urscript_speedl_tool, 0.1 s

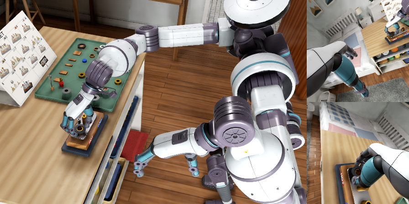R -237 986 876, 0 100 1, -79 0 -61, 38, tips 22 28 153, 33 86 154, 9 88 154. L 83 698 488, -1 100 0, 100 1 -6, 119, tips 21 14 152, 30 -130 154, 6 -130 154. Camera 1927, 4 68 73, 100 -6 0

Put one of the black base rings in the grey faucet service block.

speedl(in_tool([0.000, 0.000, 0.005, 0.00, 0.00, 0.00]), a=5) # right
rq_move(205) # right
set_thumb([0.000, 0.000, 0.000]) # right
set_index([0.000, 0.000, 0.000]) # right
set_middle([0.000, 0.000, 0.000]) # right
speedl(in_tool([0.000, 0.000, 0.000, 0.00, 0.00, 0.00]), a=5) # left
rq_move(0) # left
set_thumb([0.000, 0.000, 0.000]) # left
set_index([0.000, 0.000, 0.000]) # left
set_middle([0.000, 0.000, 0.000]) # left
